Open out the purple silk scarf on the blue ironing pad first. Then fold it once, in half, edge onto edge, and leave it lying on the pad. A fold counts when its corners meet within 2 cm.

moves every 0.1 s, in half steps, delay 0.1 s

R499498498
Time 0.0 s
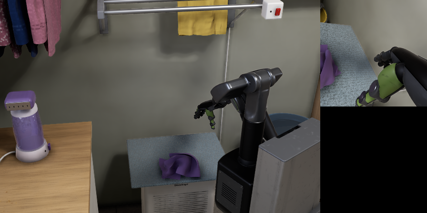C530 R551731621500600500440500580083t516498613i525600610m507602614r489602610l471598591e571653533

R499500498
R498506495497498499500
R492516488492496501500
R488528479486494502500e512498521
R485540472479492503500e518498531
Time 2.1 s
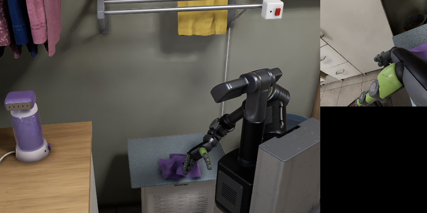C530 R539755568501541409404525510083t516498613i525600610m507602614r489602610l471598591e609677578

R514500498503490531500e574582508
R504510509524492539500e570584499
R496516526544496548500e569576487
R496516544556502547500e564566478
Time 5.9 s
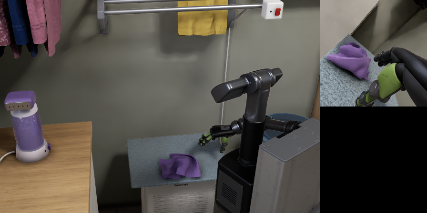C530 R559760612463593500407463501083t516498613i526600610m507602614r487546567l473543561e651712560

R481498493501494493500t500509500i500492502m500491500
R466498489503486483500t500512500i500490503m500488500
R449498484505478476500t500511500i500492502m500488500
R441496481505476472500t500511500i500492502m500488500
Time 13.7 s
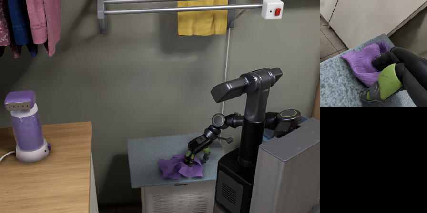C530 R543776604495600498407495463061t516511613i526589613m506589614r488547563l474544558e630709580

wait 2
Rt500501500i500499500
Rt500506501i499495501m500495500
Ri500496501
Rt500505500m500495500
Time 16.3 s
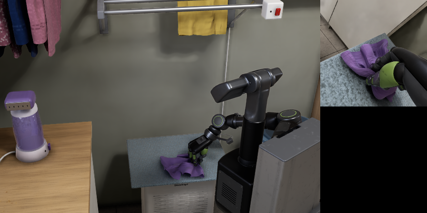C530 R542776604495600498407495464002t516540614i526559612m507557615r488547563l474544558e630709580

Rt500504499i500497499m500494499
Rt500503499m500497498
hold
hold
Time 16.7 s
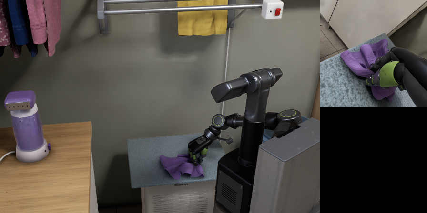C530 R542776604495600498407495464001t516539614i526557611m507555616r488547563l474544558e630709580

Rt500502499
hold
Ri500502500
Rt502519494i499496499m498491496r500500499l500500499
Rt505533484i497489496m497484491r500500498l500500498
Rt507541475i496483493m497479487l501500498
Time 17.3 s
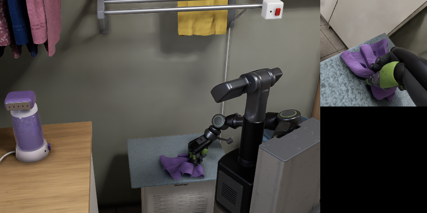C530 R542776604495600498407495464000t516540614i526558612m507555615r488547563l474544558e630709580

Rr500500498l501500498
Rr500500498l501500498
Rt508541476i495483493m497477487r500500498
R502490499t508542475r500500498l500500498
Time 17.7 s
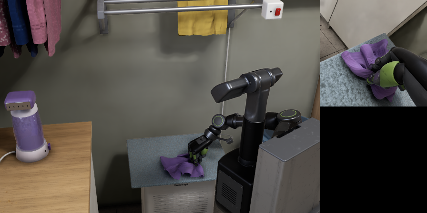C530 R542776604495600498407495464000t516541613i527557611m507556615r488547561l475544555e630709580

R503478503500502500500m496476486r500500498l500500498
R515464513500506500500r500500498
R529454526500510500500m496476486r500500498l500500499
R538456531498512501500r500500498
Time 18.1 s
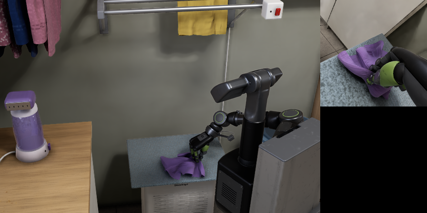C530 R544772606495600498406495465000t516541613i525556611m507556616r488547558l475544553e631708579

R536464532499512503500r500500498l500501499
R525480522
R511490510r499501499
hold
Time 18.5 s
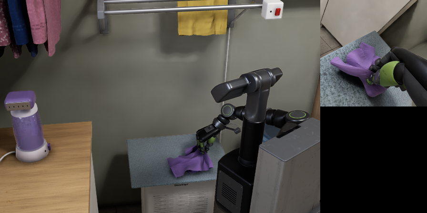C530 R551765612493600498404493472000t516541613i525556611m508556616r488547556l475544552e636707576

hold
Rr500501499l499501499
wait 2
R518496516500506500500
R540492535500510500500
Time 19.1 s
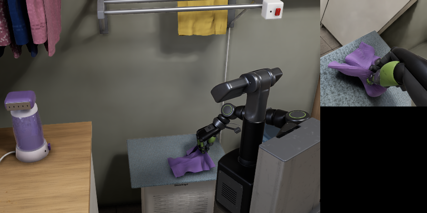C530 R551765612493600498404493472000t516541613i525556611m508556616r488548555l474546551e636707576

R555490550500512500500
R559490553500512500500
R562490551500512500500
R564492546502512499500
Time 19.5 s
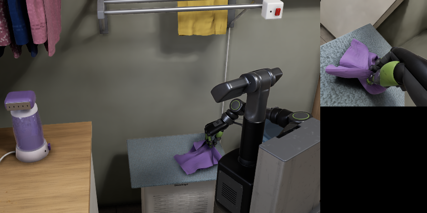C530 R562763622493600498402493480000t516541613i525556611m508556616r488548555l474546551e638708574

R568496539501512497500
R571500536499512498500
R575502530500512500500
R575504525500510500500
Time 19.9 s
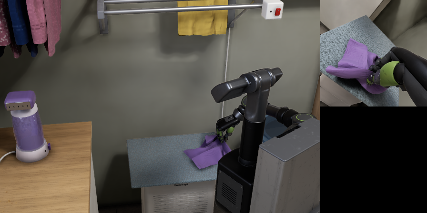C530 R576763630493600499401493489000t516541613i525556611m508556616r488548555l474546551e641708572

R565504519502510499500
R550504515502508499500
R528502509
hold
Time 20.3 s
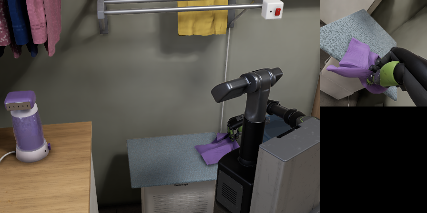C530 R588764634493600500400493494000t516541613i525556611m508556616r488548555l474546551e644709569

R499498498499500498500
hold
hold
hold
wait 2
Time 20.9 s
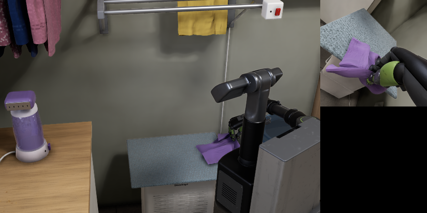C530 R589764635493600500400493495000t516541613i525556611m508556616r488548555l474546551e644709569

R480508496
R462518493
R449522490
R447518489
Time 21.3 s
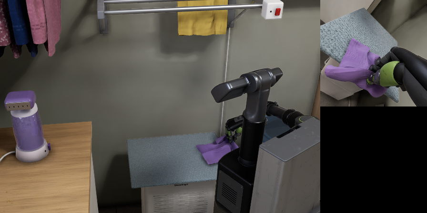C530 R586766634493600500400493495000t516541613i525556611m508556616r488548555l474546551e643709570

R444512488
R443506486
R443504486
R443504486
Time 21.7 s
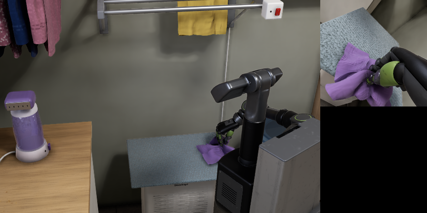C530 R573769631494600499400494495000t515541613i525556611m508556616r488548555l474546551e640709572

R449504488
R456502489
R475500494
R489500496
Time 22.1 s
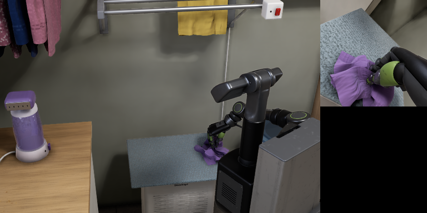C530 R564770630494600500400494495000t515541613i525556611m508556616r488548555l474546551e637708575

hold
hold
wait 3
R519492503
R536488508501498502500
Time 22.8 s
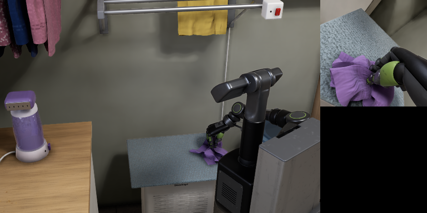C530 R563770629494600500400493495000t515541613i525556611m508556616r488548555l474546551e637708575

R547494512
R544506511
R543518507
R535522504
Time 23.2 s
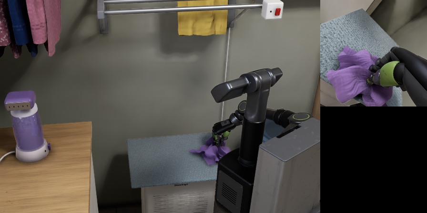C530 R571769631492600500400492494000t515541613i525556611m508556616r488548555l474546551e639708573

R521514502
R507504501
hold
hold
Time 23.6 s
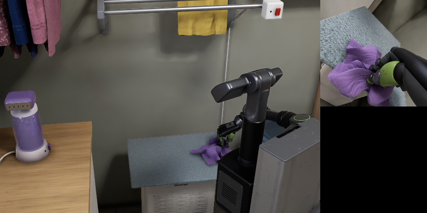C530 R576772632492600500400492494000t515541613i525556611m508556616r488548555l474546551e640709573

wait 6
R499496498t508542475
R499494498t505532484i498492497m497486492r500500501l500500501
R499494498t502508496i500510502m499507499r500499503l500500503
R499494498t501482500i501524503m499523499r500498507l501498505
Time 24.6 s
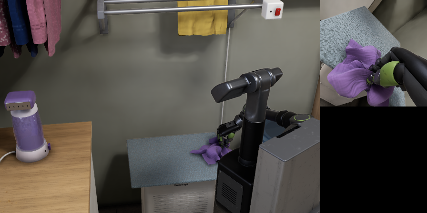C530 R576772632493600500400493494000t516542613i525557611m509557616r488548555l474546551e640709573

R499492498t501476501i500525502m498525499r500499504l500499504
R499490498t500473501m499520499
R499488498t499486500i500507500m499509499r500500503l500500503
R499480498i500502500m500502500
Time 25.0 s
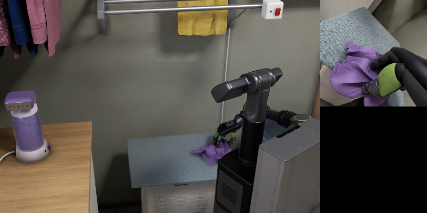C530 R576771632493600500400493494041t517523614i526581614m507580615r488547560l474544556e640709572

R499462498t500499500
R499444498
R501432497
R503430497498502501500
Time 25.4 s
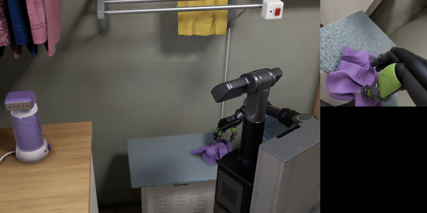C530 R576762632493600500400493494049t516518613i526583614m507582615r488546563l474544558e641708571

R508438494498508501500
R514452492500516500500
R518466487500526500500
R520472487501534502500
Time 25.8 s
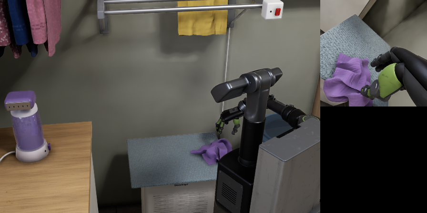C530 R578752631492600500400492500048t516518613i526583614m507582615r488546563l474544558e644708569

R524476485499538503500e538514452
R526478484499540503500e535510451
R527480481501540502500
R525484482501536502500
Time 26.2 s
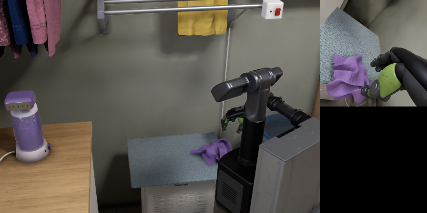C530 R583747628491600502405491529048t516518613i526583614m507582615r488546563l474544558e652711559

R520484487501528502500
R515488489498522501500
R506494495500512500500
R501498497500504500500
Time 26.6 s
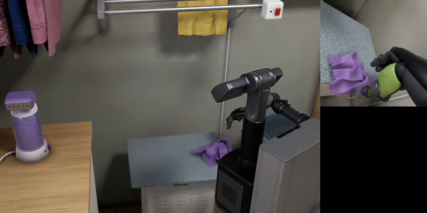C530 R587744626491599504411490545048t516518613i526583614m507582615r488546563l474544558e656714551

hold
hold
hold
R482506499500508500500t500502500i500499500m500499500
R462514499499520498500t500510498i500496500m500495499l500500499
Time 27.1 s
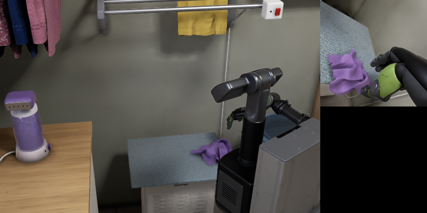C530 R587744626491599505412490547048t516518613i526583614m507582615r488546563l474544558e656714551

R445522499499528498500t500503500i500498500m500497500l500499500
R436524498499534498500t500507499i500498500m500496499l501500500
R434526499497536499500t501515497i499494500m499493499r500500498l500500498
R429528499497538499500t500497500i500499500m500501500r500500501l500500501
